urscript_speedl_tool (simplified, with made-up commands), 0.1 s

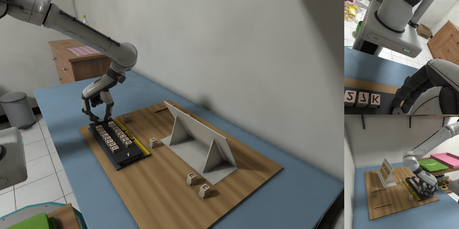R -308 454 764, 0 100 0, -99 0 -15, 21, tips 20 43 176, 34 85 179, 9 85 178, -14 60 79, -31 59 72. Base. Camera 511, 0 49 87, 100 0 0

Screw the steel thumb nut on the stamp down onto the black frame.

speedl(in_tool([0.000, 0.000, 0.000, -0.02, 0.04, -1.99]), a=5)
rq_move(211)
set_thumb([0.002, -0.015, 0.001])
set_index([0.004, 0.019, 0.000])
set_middle([0.000, 0.010, 0.000])
set_ring([0.000, 0.000, 0.000])
set_little([0.000, 0.000, 0.000])
set_base([0.000, 0.000, 0.00])
